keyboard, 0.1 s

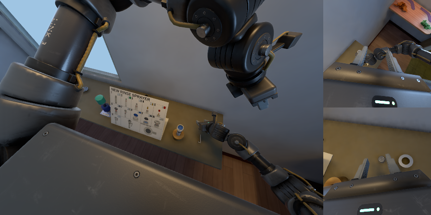R 282 679 364, -9 72 69, 99 0 12, 48. L 281 243 212, 70 71 7, 10 0 -100, 54. Camera 1605, 0 81 58, 100 0 0

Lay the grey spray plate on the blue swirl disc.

R> d2 f6 w2
